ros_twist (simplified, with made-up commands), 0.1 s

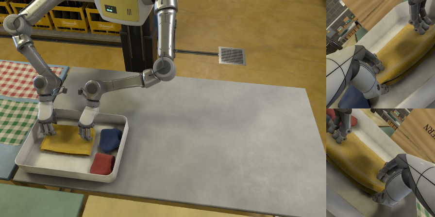R 726 -154 33, 11 1 -99, 94 31 11, 38, tips 14 24 134, 25 78 135, 7 77 135, -11 81 132. L 699 23 32, 12 2 -99, -99 2 -12, 40, tips 14 -24 134, 25 -79 136, 7 -80 135, -12 -79 131. Base. Camera 1236 552 1065, -60 -16 -79, -27 96 1

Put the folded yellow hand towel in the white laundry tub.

right_twist: {linear: {x: 0.000, y: 0.000, z: 0.000}, angular: {x: 0.00, y: 0.00, z: 0.00}}
right_gripper: {position: 0.055}
right_thumb: {thumb_x: 0.004, thumb_y: 0.025, thumb_z: 0.006}
right_index: {index_x: -0.001, index_y: 0.015, index_z: 0.003}
right_middle: {middle_x: 0.002, middle_y: 0.017, middle_z: 0.011}
right_ring: {ring_x: 0.000, ring_y: 0.000, ring_z: 0.000}
left_twist: {linear: {x: 0.000, y: 0.000, z: 0.000}, angular: {x: 0.00, y: 0.00, z: 0.00}}
left_gripper: {position: 0.054}
left_thumb: {thumb_x: 0.006, thumb_y: -0.025, thumb_z: 0.002}
left_index: {index_x: 0.000, index_y: -0.010, index_z: -0.010}
left_middle: {middle_x: 0.000, middle_y: -0.011, middle_z: 0.000}
left_ring: {ring_x: 0.000, ring_y: 0.000, ring_z: 0.000}
cmd_vel: {linear: {x: 0.000, y: 0.000}, angular: {z: 0.00}}
